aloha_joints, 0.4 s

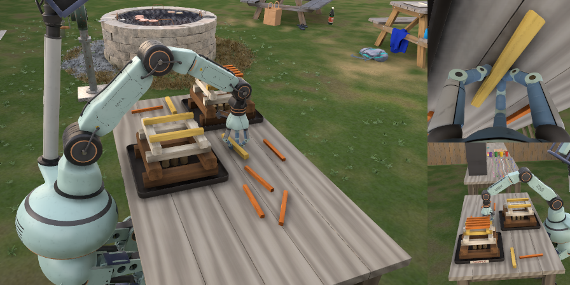R joints 11 28 81 3 58 -6, 549 -109 18, 0 0 -100, 99 -12 0, 14, tips 0 -22 146, 6 10 141, -7 10 141. Torso joints 80. Base. Camera -229 -1050 763, 49 70 -52, 82 -57 2
[0.200, 0.486, 1.417, 0.054, 1.016, -0.102, 0.10, 0.000, -0.022, 0.146, 0.006, 0.010, 0.141, -0.007, 0.010, 0.141, 0.080, 0.000, 0.000, 0.000]

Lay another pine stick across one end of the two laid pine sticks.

[0.216, 0.345, 1.501, 0.056, 1.073, -0.097, 0.00, 0.000, 0.000, 0.134, -0.002, -0.004, 0.133, 0.002, -0.004, 0.133, 0.080, 0.000, 0.000, 0.000]
